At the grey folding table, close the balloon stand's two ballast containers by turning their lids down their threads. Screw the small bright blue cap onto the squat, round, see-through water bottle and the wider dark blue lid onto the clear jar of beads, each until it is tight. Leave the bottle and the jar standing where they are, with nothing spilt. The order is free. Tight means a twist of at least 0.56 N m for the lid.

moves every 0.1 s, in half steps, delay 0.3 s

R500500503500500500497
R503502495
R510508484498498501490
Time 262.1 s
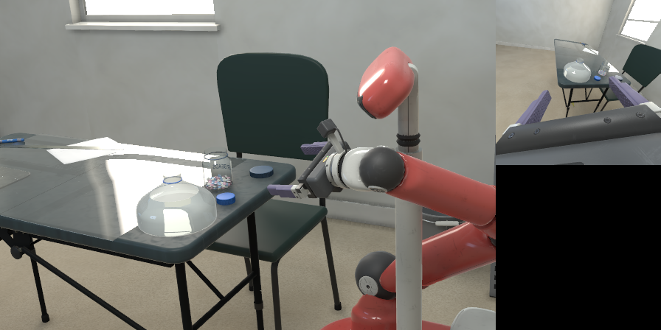C520 R509619575433521571561459568110e616653561

R523516461498496504500
R538526439495494507488
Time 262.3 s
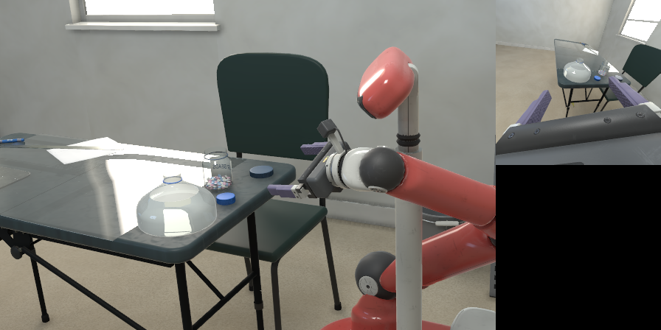C520 R509620574433521571561459568107e616654561

R553536416493492508500e529548492
R568542405489488509488e533554494
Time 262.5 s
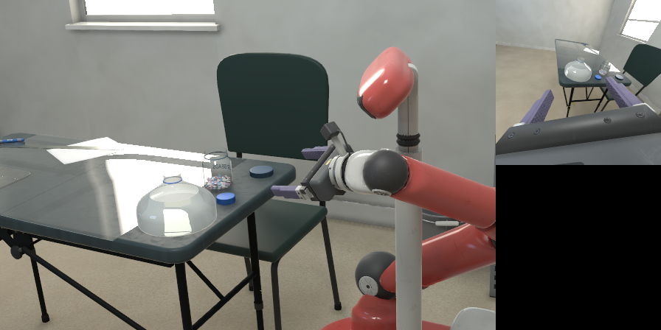C520 R511621571432520570560461570099e618655561

R579542401483484508500e537530521
R590538405477478506493e541510542
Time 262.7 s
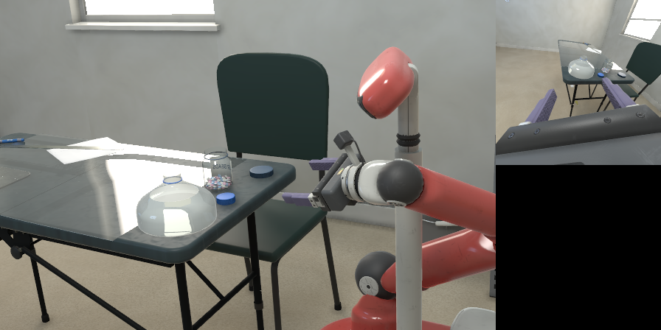C520 R517625562429520568559464572087e621660560

R600530417468474502500e542508549
R610524430462472497500e540510550
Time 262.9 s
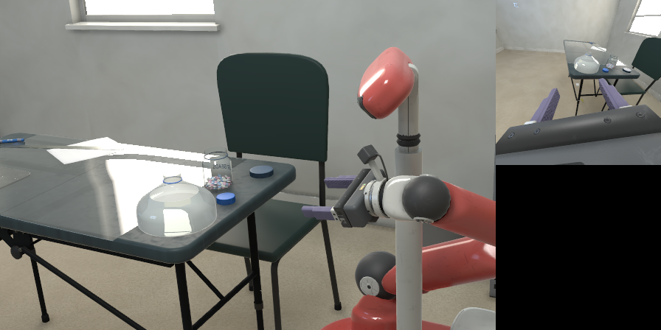C520 R525630550425520563556470577075e625664562

R619516451457470494500e541506562
R626508471451470490500e543502576
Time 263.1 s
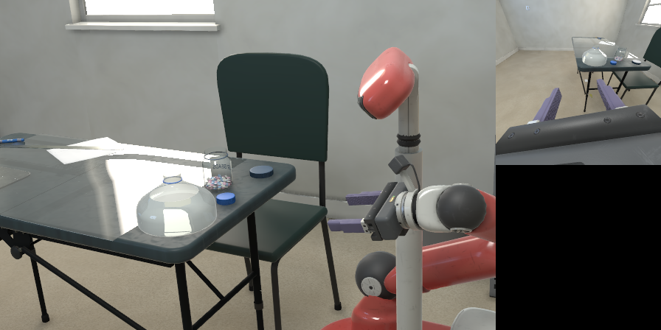C520 R536633541419525553549479585068e630665567

R625502503453470486500e542496592
R619496533458474485497e540498604
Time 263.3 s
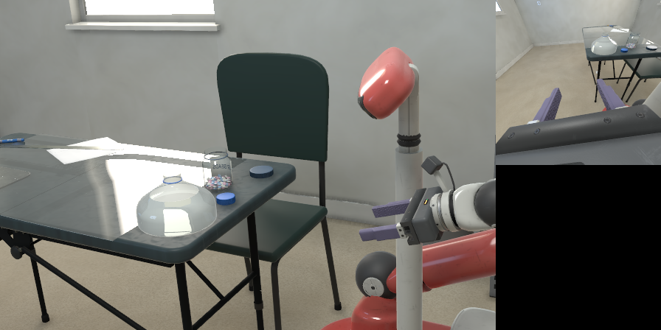C520 R549635535414534539539492592068e634666573

R605490564462478484497e536502612
R590486587468480485500e530506614
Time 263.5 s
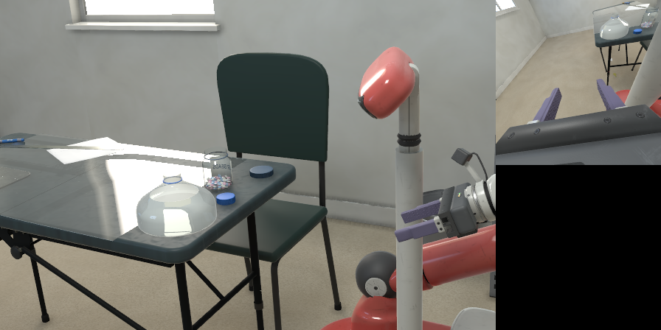C520 R562636534413543523528507596068e639666583

R569484606474484487500e523508615
R554482618479486486500
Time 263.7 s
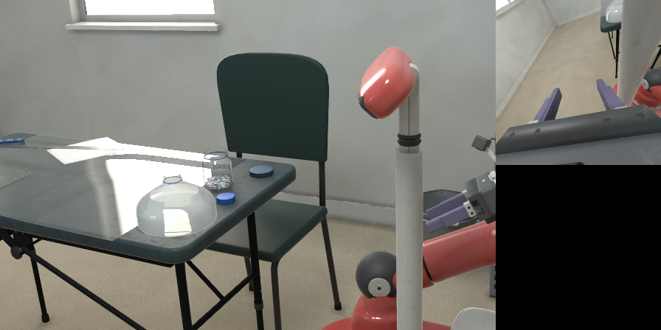C520 R574635540414550509521520596065e643666595

R531480626480488485500e495490635
R510478631480488485500
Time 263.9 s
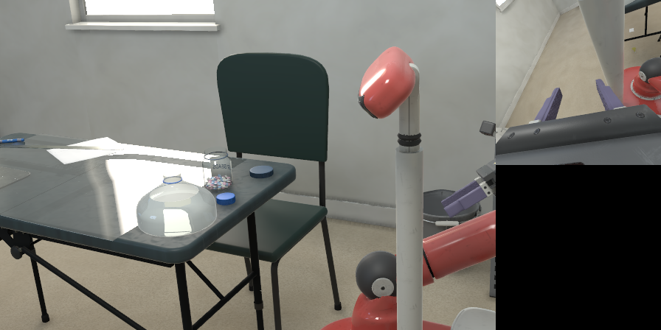C520 R582633551416554498515528595065e646667608

R487482628483494485500
R470486626483502485500
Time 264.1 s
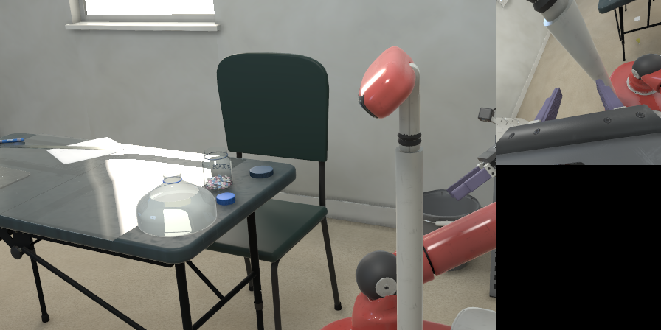C520 R586631564419558489512535593065e645666622

R449492622480512485500e486506560
R430500617480520485500e490504539
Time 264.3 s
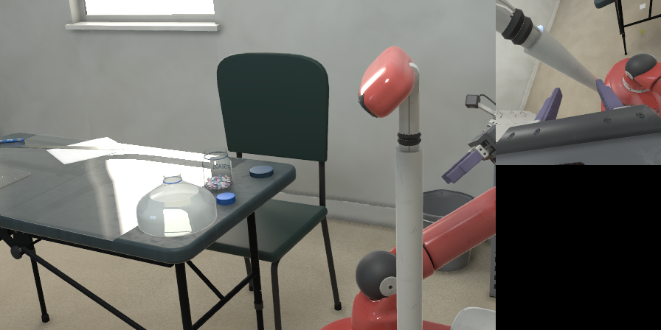C520 R585629578423561482511541591065e643666635

R414506610480532485500e494498515
R403510603482542484500e497488493
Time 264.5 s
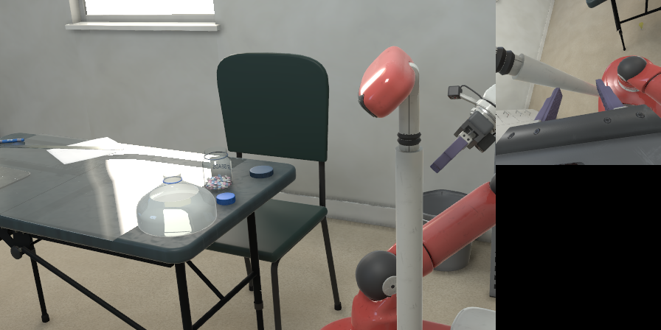C520 R581628591426564480516546587065e641666642

R394510595482550484500e500476462
R390510590483554485500e497460438
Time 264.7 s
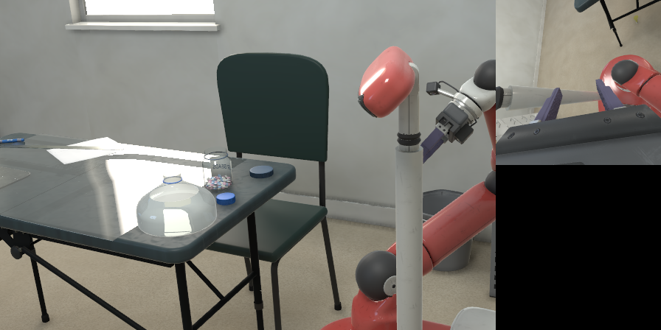C520 R572629603428567482528551581065e640666645

R386512588484558487500e488446433
R384512585484560487500e474432436
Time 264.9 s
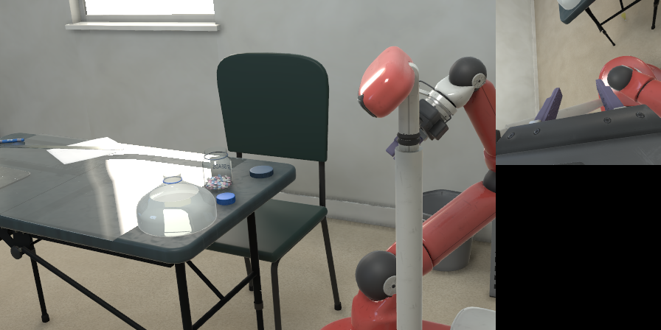C520 R561630613430571489544555571065e640663642

R382512584486560488500e460420434
R384514585487560490500
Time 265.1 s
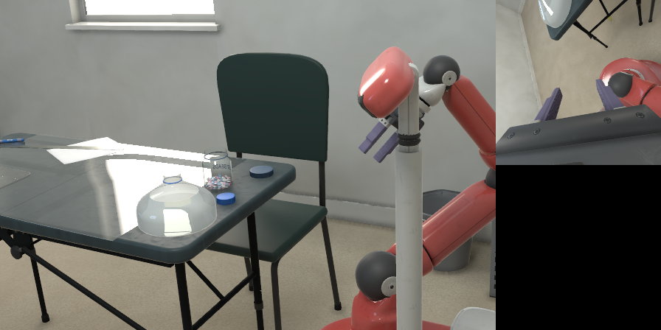C520 R550632622433574498560556557065e639658636

R385514584488560492500
R387514585488558492500
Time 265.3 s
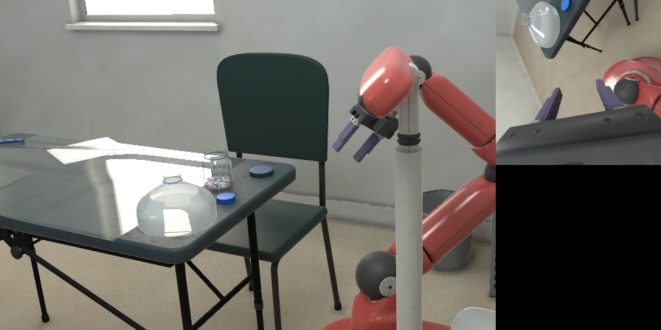C520 R537633631437578507573555540065e634649630

R387516585489556493500
R387518585489554496500
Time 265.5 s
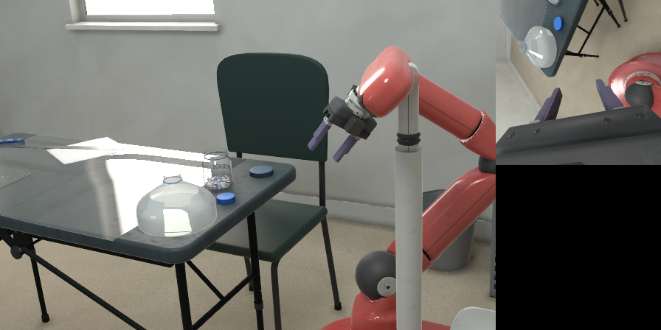C520 R525635640443581516582554520065e627640624

R387522583486550498500
R388526581482548499500
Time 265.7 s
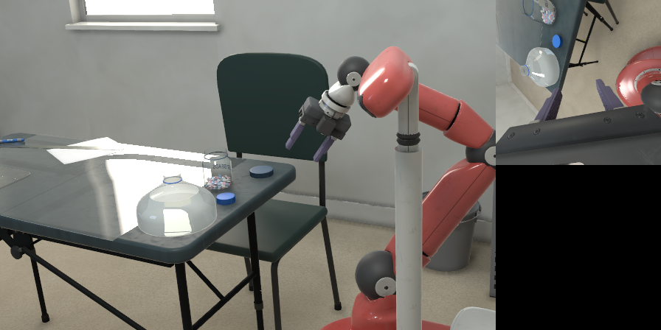C520 R514637648450583523586551501065e617630620

R393532578479544496500
R399540573474538490500
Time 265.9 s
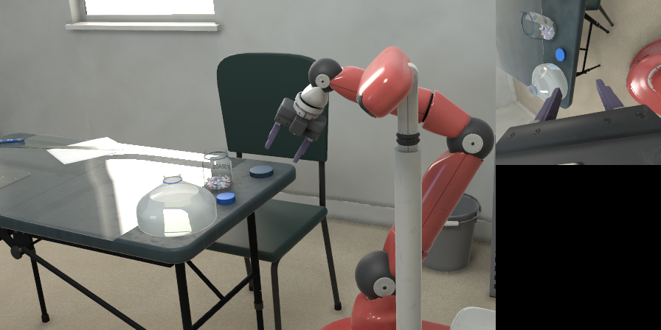C520 R502639657456585527585550483065e604622617

R410552564468534479500
R422564557465532469500
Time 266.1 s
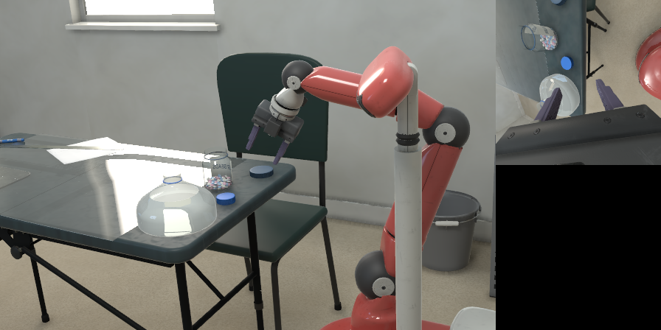C520 R491642665462588527582546465065e590616617

R438568544467526465500
R452564533473520466500
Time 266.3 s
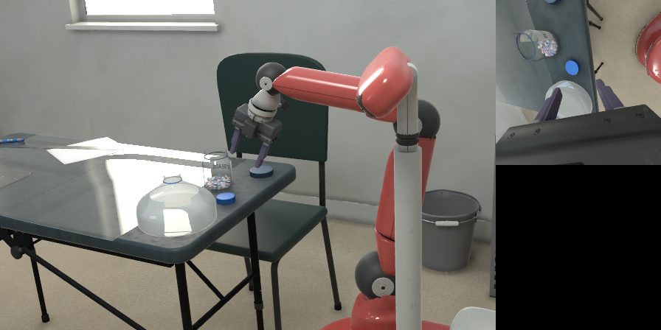C520 R481648671471594520579535450065e572612619

R470550524480514475500
R486534514488508484500
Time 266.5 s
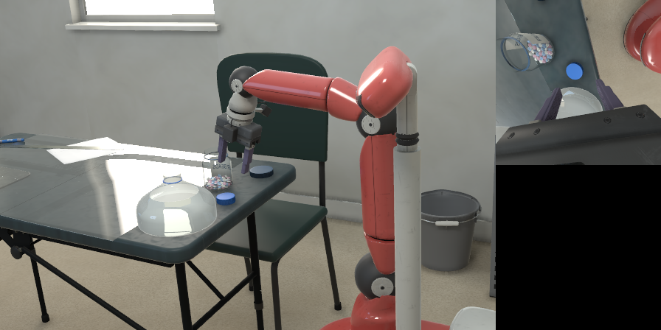C520 R473655676486598510577517439065e553611621

R497516505495504494500
hold
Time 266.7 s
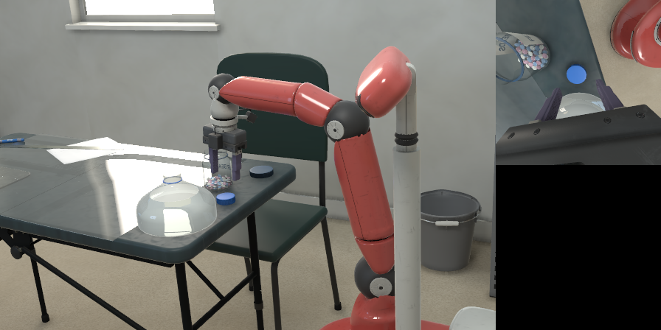C520 R469661679497600502575504434065e540613624

R500500500500500500500
hold
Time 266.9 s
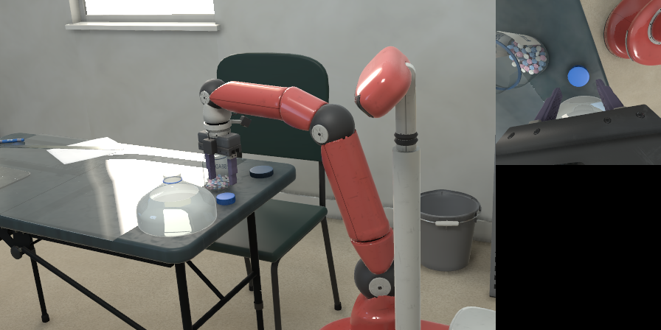C520 R469663679500600500574500433065e536614624

hold
hold
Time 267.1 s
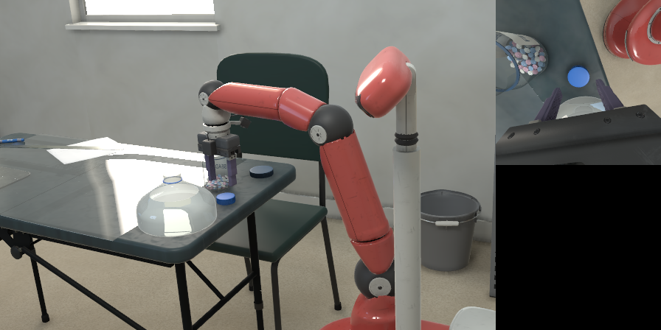C520 R469663679500600500574500432065e536614624

hold
R504496502
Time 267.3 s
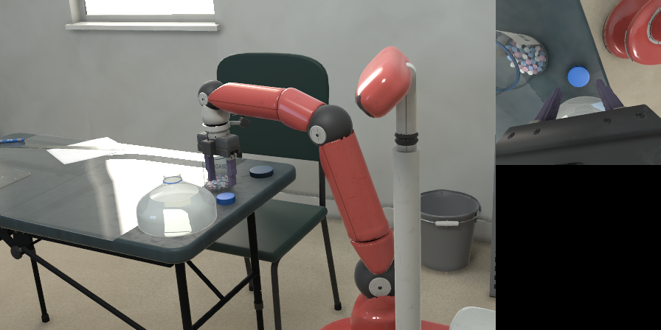C520 R469663679500600500574500432065e536614625

hold
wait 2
R503508500
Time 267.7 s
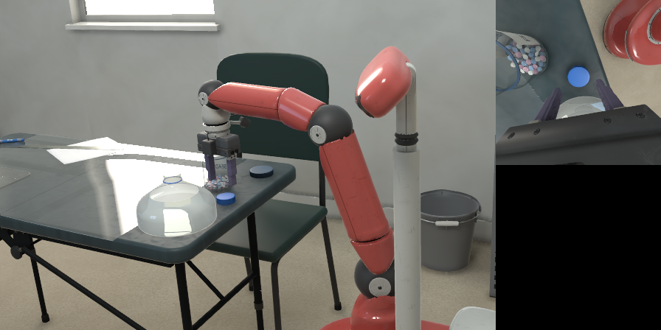C520 R469663680500600500574500432065e536614625

R504518502
R506534501
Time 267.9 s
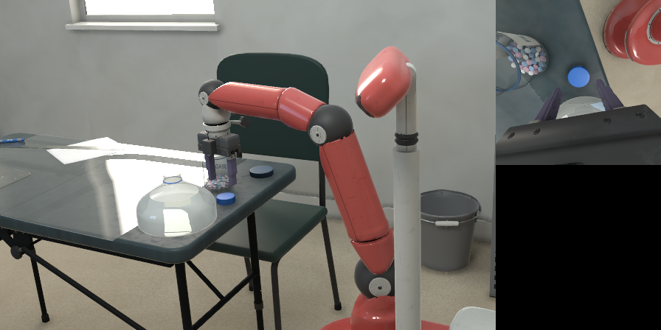C520 R469663680500600500574500432065e536614625

R507544502
R506546501
